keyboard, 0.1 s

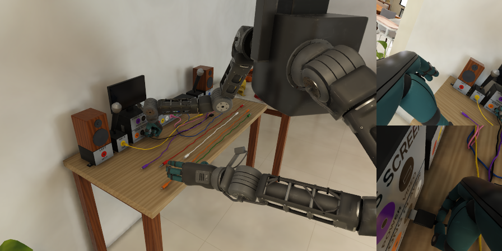R -226 705 1217, -45 89 -11, 61 39 69, 0, tips 16 35 107, 20 50 108, 6 44 66, -10 41 59. L -4 480 652, -23 44 87, 97 15 18, 96, tips 15 12 123, 21 -106 124, 4 -106 125, -13 -107 122. Base. Camera 726, 0 46 89, 100 1 0

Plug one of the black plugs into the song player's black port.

R> a2 w1
